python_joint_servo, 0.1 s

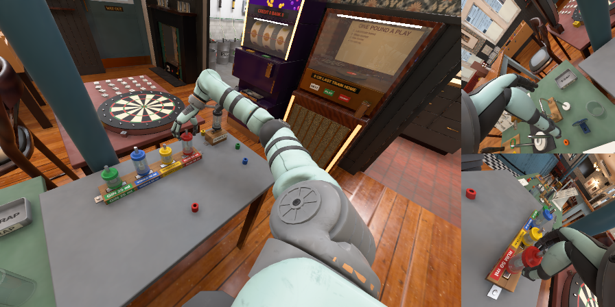R joints 51 67 -21 67 139 -109 -32, 536 -406 120, 0 0 -100, 30 95 0, 46, tips 13 10 104, 17 68 105, 3 69 105. L joints 97 75 -61 113 109 -101 93, 516 205 284, 0 0 -100, -100 0 0, 81, tips 13 10 103, 18 -89 104, 3 -90 105. Torso joints 234. Base. Head -52 37. Camera 119 -70 515, 40 -63 -67, -78 -61 11
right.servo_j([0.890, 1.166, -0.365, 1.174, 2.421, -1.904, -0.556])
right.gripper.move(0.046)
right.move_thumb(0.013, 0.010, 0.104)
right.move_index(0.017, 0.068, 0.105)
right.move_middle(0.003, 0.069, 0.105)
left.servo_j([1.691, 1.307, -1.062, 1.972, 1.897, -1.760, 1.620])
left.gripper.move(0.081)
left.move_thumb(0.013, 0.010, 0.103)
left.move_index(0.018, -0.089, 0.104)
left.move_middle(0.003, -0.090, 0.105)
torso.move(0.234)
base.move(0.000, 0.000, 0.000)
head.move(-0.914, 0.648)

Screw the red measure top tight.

right.servo_j([0.883, 1.169, -0.362, 1.182, 2.416, -1.894, -0.550])
right.gripper.move(0.037)
right.move_thumb(0.013, 0.014, 0.104)
right.move_index(0.018, 0.064, 0.105)
right.move_middle(0.003, 0.065, 0.105)
left.servo_j([1.691, 1.308, -1.061, 1.973, 1.897, -1.760, 1.620])
